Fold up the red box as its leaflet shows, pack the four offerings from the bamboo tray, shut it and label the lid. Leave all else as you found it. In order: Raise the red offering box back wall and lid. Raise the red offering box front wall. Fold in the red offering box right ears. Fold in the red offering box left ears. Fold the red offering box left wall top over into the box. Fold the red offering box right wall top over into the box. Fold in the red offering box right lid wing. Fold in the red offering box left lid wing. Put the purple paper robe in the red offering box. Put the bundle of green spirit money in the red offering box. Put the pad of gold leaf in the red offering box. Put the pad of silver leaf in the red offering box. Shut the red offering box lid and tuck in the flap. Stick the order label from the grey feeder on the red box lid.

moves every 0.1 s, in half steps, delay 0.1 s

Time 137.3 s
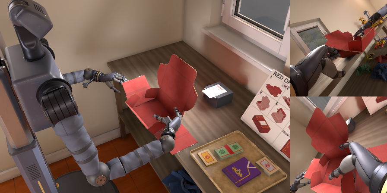C539 R512739508456516589590511542096t515488623i524606624m509606625r490540566l479539560e441735420 L454751579570567474438575523054t515488624i521419625m504419625r488418622l473416609e338727564

R471520488497496503500m495500500
R484522491505494491500
R494524496512494480500m495502499
R497526499513494478500t500504501i500493501m496497499
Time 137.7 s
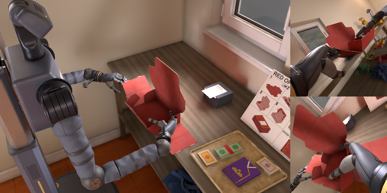C539 R507742506454516588589508545096t515488623i524606624m509605626r490540566l479539560e437735417 L454751579570567474438575523054t515488624i521419625m504419625r488418622l473416609e338727564

R501520502507496486500t499506501i500485501m497489500
R501516504t495499500i500486501m498488500
R501514504i500488500m499487500
R501514504i500489500m499487500
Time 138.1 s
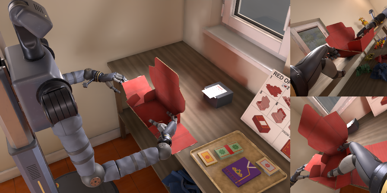C539 R508744506454516587588497547089t522491624i524591626m508597625r490540566l479539560e436736420 L454751579570567474438575523054t515488624i521419625m504419625r488418622l473416609e338727564

R501514504500500500500i500496500m498487501
R502514506i500496500m498494501
R501514504i500498500m498495500
R501514504t492506502i500500499m498499500
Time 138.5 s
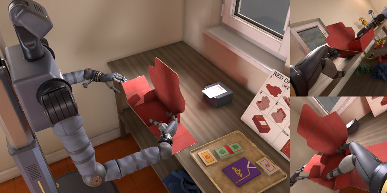C539 R509744506455516588588497546083t523488623i524584626m508587626r490540566l479539560e437736421 L454751579570567474438575523054t515488624i521419625m504419625r488418622l473416609e338727564

R501514504502500499500t493520504i500494500m498493499r500500498l500500499
R501516504t494534503i499488499m498487498r500500497l501500497
R501516504502498499500t495540499i499482498m498483496
R501514504502498499500t495531496i499485498m498484497r500500497
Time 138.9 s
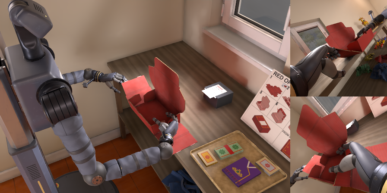C539 R510744507455516588588495546049t522513627i523575625m508579624r490540564l479539558e438736422 L454751579570567474438575523054t515488624i521419625m504419625r488418622l473416609e338727564

R501514504501500497500t497520494m498488497r500500497l501500497e506498498
R501514504501500497500t498512493i500501500m498496500e508498493
R503514503502500499500t497498498i501508501m499505502r500500497e506498500
R504514505502500499500t497488502i501511502m499509503r500500497l500500498e505500507
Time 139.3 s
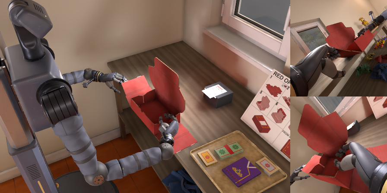C539 R510745507455516588588491547011t519539620i522565623m507567622r490540561l479539555e439736422 L454751579570567474438575523054t515488624i521419625m504419625r488418622l473416609e338727564

R506516504503500497500t496483504i501510502m499510503l500500498
R506518504502500495500t496483503i500507501m499510502r500501497l500500498
R503522503t495486502i500505500m498509502r500501499l500501499
R501526502t495487501m498508501r499502500
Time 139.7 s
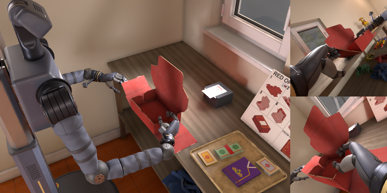C539 R511744508456516588587485546032t521528623i523577626m508573624r490540558l479539553e440736423 L454751579570567474438575523054t515488624i521419625m504419625r488418622l473416609e338727564

R500528500t494488501i500503500r499501502l500501501
Rr500501503l500500502
Rt492489501m497506501r500500503l500499503
Ri500501500r500500503l501499503
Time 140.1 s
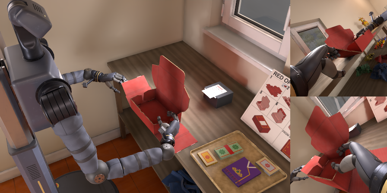C539 R512744508456516588587485546039t524524624i523580625m509575624r490541560l478540554e440736424 L454751579570567474438575523054t515488624i521419625m504419625r488418622l473416609e338727564

hold
Rt491491500r500499502l500500502
Rt491491500r500499502 L507502501
Rl500500502 L510504503
Rm497505500
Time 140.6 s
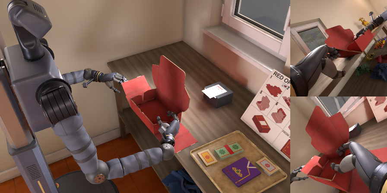C539 R512744508456516588587485546042t524521624i524581625m509576625r490540563l478539557e440736423 L454751579570566474438575523054t515488624i521419625m504419625r488418622l473416609e339727564

Ri500501500r500500501
hold
Rm497505501
R499526503t492491500m499505501
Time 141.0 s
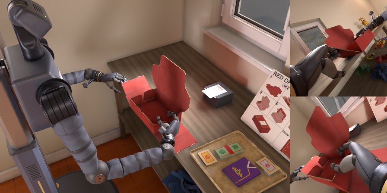C539 R512744508456516588587485546043t524521624i524581625m509577624r490540565l479539558e440736423 L454751580570567474438575523054t515488624i521419625m504419625r488418622l473416609e339727564

R499520503t491485501i500507501m499512502
R498514501t491476501i500514501m500521501r500500501l500500501
R500508500500498504500t492473500i500522499m499524500
R500502500t491477497m498523498r500500501
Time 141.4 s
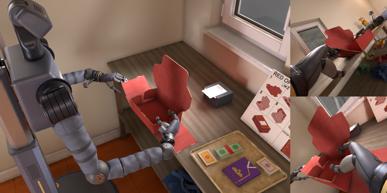C539 R511744508456517588587486546060t523512626i524588626m511586626r490540565l478539559e440736423 L455751580570567474438575523054t515488624i521419625m504419625r488418622l473416609e339727564

R500498500t490480494m497518498
R498494501t491485494i499503499m495512498
R498492501t492488495m494507499
R500490500t493492497m493502500
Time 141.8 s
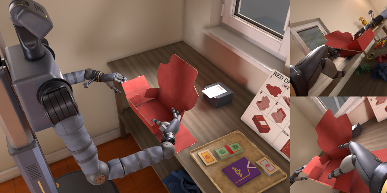C539 R511742508455516588587487547096t518487622i524605625m509611624r490540566l478539559e440736422 L455752580570567474437575523054t515488624i521419625m504419625r488418622l473416609e339727564

R500488500t495497499m496498501
R503486501t498501500m500494501
R508484503499500503500t502506503m503494501
R515482505498500505500t504507503
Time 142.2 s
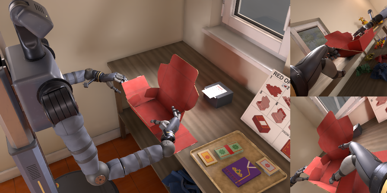C539 R512740508455516588587487547096t511480620i523606624m504611625r490540566l478539559e440735422 L455752580570567474437574523054t515488624i521419625m504419625r488418622l473416609e339727564

R522482506497500508500
R525486509495498509500
R528488510495498509500t501502501
R525490509495500509500
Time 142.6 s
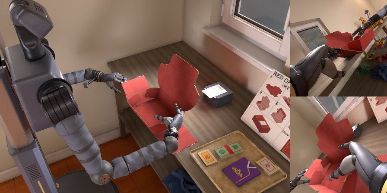C539 R516736510454516587587493548096t515487623i523606624m506607625r490540566l478539559e446734422 L455752580570567474437574523054t515488624i521419625m504419625r488418622l473416609e339727564

R515494505498500505500
hold
R500502500
hold
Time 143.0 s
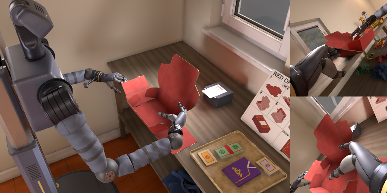C539 R519734511452516587587498548096t515488623i523606624m506607625r490540566l478539559e450732422 L455752580570567474437574523054t515488624i521419625m504419625r488418622l473416609e339727564

R497504497
R483518490
R472530483499500503500
R474528484496500510500
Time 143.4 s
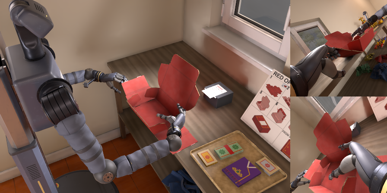C539 R517737510453516587588498548096t515488623i523606624m506607625r490540566l478539559e448733422 L455752580570567474437574523054t515488624i521419625m504419625r488418622l473416609e339727564

R480520488490502517500
R476514488488502520500
R468516485491500516500
R473520487498496505500
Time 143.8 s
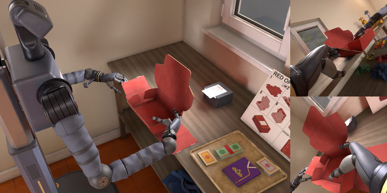C539 R512740507452516586588510547096t515488623i523606624m510606625r490540566l478539559e444733417 L455752580570567474438575523054t515488624i521419625m504419625r488418622l473416609e339727564

R484524491504494494500m496501500
R495524498510494483500
R501524502512494480500t500505501i500495501m496496500
R503518503506496489500t499512501i500488501m496489500
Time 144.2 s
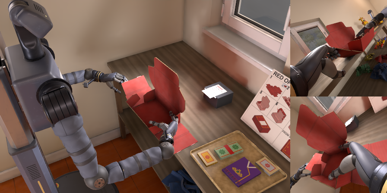C539 R508743505450516585586500550096t518488623i523606624m509605625r490540566l478539559e440734416 L455751580570567474438575523054t515488624i521419625m504419625r488418622l473416609e339727564

Ri500487501m497489500
Rt492513500i500488500m498488500
R501514502t492506500i500498500m498498500
R501514502t493516500i500493500m498491499r500500499l501500499
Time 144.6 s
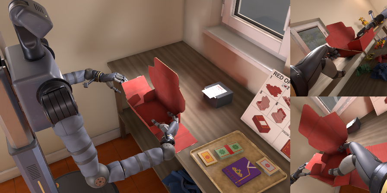C539 R509744505450516585586496551075t523502624i523590626m508593625r490540566l478539559e441735418 L455752580570567474438575523054t515488624i521419625m504419625r488418622l473416609e339727564

R501516504500500500500t494529497i499486499m498483498r500500497l501500497
R501516504502500499500t495537494i499480499m497479497
R501514504t496528493i499483498m497480497r500500497
R503514503t496505499i500495500m498492500r500500497l501500498
